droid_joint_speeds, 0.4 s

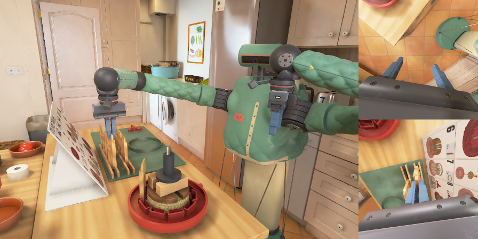R joints 104 31 -92 86 -78 96 -25, 861 -103 180, 0 0 -100, 98 -17 0, 6. L joints 126 73 -94 132 118 -105 -8, 492 341 261, 0 0 -100, -94 -34 0, 76. Torso joints 545. Base. Camera 1151 674 476, -60 -75 -28, -79 62 2

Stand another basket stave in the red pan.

[0.07, -0.14, 0.10, -0.04, 0.04, 0.08, -0.91, 1.00, 0.00, 0.00, 0.00, -0.01, 0.00, 0.00, 0.00, 0.31, -0.003, 0.000, 0.000, 0.000]
